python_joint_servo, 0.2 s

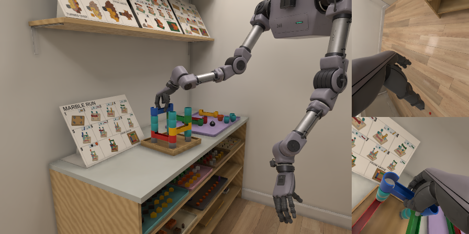R joints 29 -4 52 -39 -64 73, 616 -316 936, 4 1 -100, 52 -86 1, 22, tips 15 30 124, 22 66 125, 5 66 125, -12 43 56, -28 40 51. L joints 9 9 39 147 37 -152, 323 352 662, -40 37 -84, -91 -28 31, 96, tips 15 12 123, 26 -105 124, 5 -106 125, -16 -106 122, -40 -102 103. Torso joints 636. Base. Camera 1020 961 1224, -34 -91 -24, -94 35 0
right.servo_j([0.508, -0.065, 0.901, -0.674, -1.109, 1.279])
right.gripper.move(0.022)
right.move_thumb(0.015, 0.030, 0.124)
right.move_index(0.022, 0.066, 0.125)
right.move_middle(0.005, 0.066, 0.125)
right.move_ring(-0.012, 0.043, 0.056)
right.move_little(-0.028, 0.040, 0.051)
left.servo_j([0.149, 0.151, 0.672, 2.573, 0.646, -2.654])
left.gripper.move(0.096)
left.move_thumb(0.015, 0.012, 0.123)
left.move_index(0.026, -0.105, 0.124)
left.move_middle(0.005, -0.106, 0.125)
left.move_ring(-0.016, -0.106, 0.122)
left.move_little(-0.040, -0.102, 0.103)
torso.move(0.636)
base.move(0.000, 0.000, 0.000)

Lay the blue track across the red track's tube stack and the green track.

right.servo_j([0.511, -0.064, 0.879, -0.679, -1.093, 1.293])
right.gripper.move(0.007)
right.move_thumb(0.017, 0.047, 0.118)
right.move_index(0.021, 0.058, 0.123)
right.move_middle(0.005, 0.057, 0.122)
right.move_little(-0.028, 0.041, 0.051)
